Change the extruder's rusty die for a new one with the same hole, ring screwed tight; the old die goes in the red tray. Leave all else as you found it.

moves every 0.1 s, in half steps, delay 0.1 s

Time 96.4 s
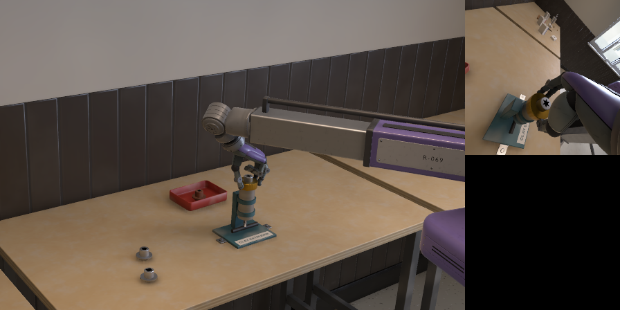C522 R522706714500600500590500544043t501519620i527576623m507577623r492529564l483531556e522655690

R501498499500484500500t500500499i499500500m500501500r500500499
R501498499500470500500i499501500m500501500
R503498500500444500500t501495500i500504500m500505500r500501500
R501498501500416500500t508491501i498508500m500509500r500500503l500501504
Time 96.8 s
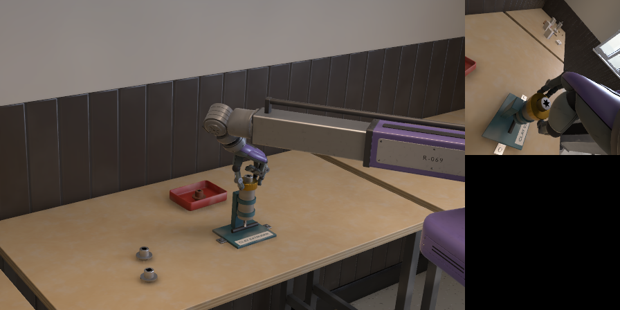C522 R522706714500600500584500554046t499517620i527578623m507579623r492529565l483531557e524655687

R503498500500404500500t516501502i497499500m500499500r499502513l500501514
R504496499501418501500t514502502i497501500m500499500r499502512
R503496497501444501500t508506501i498502500m499500500
R503498500501474501500t503503500i499499500m500497499l500501503
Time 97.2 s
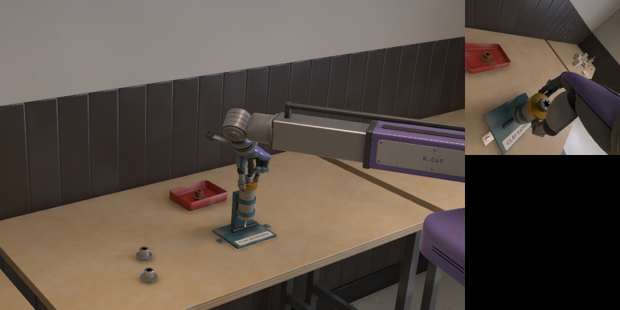C522 R522706715501600500542500591053t513514622i524581623m507582623r492530576l482532567e537655680

Rt502520496i499489500m499488498r500499497l500500498
Rt503535489i499479498m500479495r500499496l501499496
Rt504540485i499479497m499479494r500499496
R503498500500504500500t504541484i498478496m500478493r500499496l502500496
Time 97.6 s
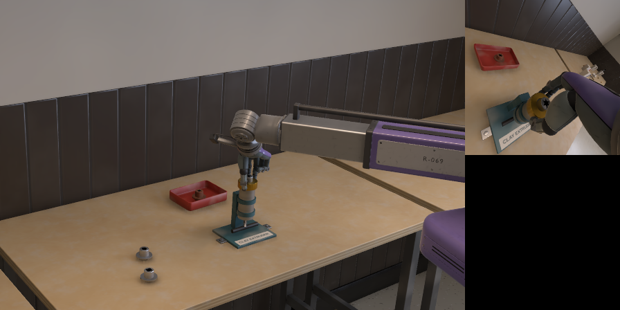C522 R521706714500600500531500595047t515516622i523578623m506578622r491531576l482532568e540655678

R501498501500516500500t505542483i498477495m499477493r500499496l502500496
R501498501500532500500t504539485i498479496m499479494r500499496
R503498500500546500500t505536488i498482497m499481495r500499496l501499496
R504498499500556500500t508529491i498486498m499484496r500499496l500499496
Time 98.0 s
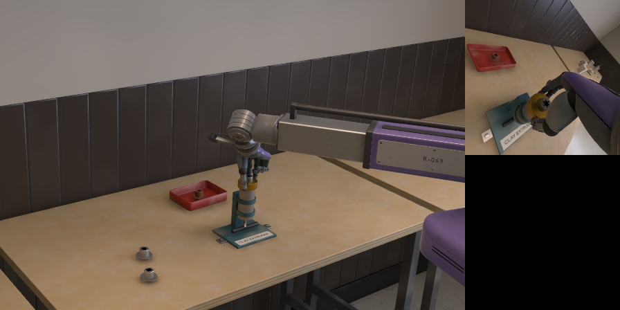C522 R521706715500600500540500592046t511517622i525577623m506578623r492529572l484531563e538655679

R506498500500562500500t511522495i497491499m499488497r500499496
R504498499500564500500t515524494i497490499m499486496r500499496l500500498
R503498500500558500500t516537487i496482497m499480494r500500496l500501499
R501498501500552500500t517543482i496477496m499477493
